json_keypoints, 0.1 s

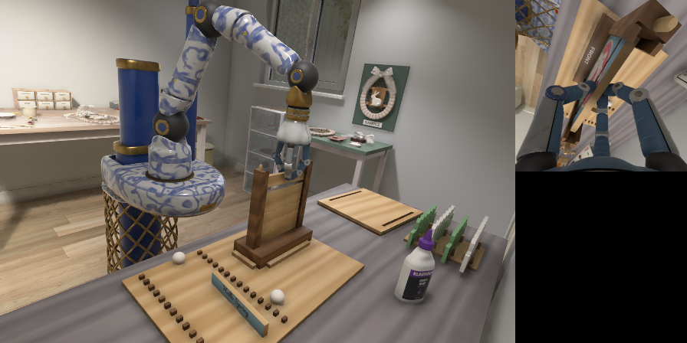R 469 109 1031, 0 0 -100, 100 0 0, 8, tips 0 -17 146, 8 6 144, -6 6 144. Base. Camera 908 -501 1277, -64 71 -31, 71 69 11
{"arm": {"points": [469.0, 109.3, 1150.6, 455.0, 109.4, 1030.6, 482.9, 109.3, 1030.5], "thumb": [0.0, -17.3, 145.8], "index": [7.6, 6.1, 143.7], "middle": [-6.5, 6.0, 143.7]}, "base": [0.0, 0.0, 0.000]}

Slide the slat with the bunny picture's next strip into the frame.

{"arm": {"points": [469.0, 109.2, 1140.7, 459.2, 109.4, 1020.7, 479.2, 109.3, 1020.8], "thumb": [0.0, -8.6, 142.0], "index": [3.5, 0.5, 140.6], "middle": [-3.0, -0.8, 140.4]}, "base": [0.1, -0.1, 0.000]}
